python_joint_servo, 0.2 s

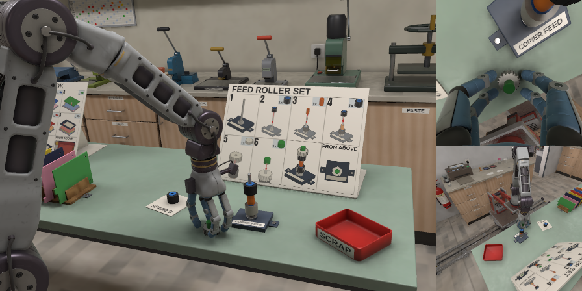R joints 31 14 121 -1 45 90, 690 -230 22, 0 -1 -100, -52 -86 1, 41, tips 19 -28 146, 18 28 146, -18 28 146, -18 -28 147. Torso joints 279. Camera -91 -617 552, 85 38 -35, 38 -92 -8
arm.servo_j([0.548, 0.250, 2.105, -0.011, 0.785, 1.576])
arm.gripper.move(0.041)
arm.move_thumb(0.019, -0.028, 0.146)
arm.move_index(0.018, 0.028, 0.146)
arm.move_middle(-0.018, 0.028, 0.146)
arm.move_ring(-0.018, -0.028, 0.147)
torso.move(0.279)

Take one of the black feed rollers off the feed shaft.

arm.servo_j([0.548, 0.193, 2.058, -0.010, 0.889, 1.574])
arm.gripper.move(0.042)
arm.move_thumb(0.019, -0.029, 0.146)
arm.move_index(0.018, 0.029, 0.146)
arm.move_middle(-0.018, 0.030, 0.146)
arm.move_ring(-0.018, -0.030, 0.147)
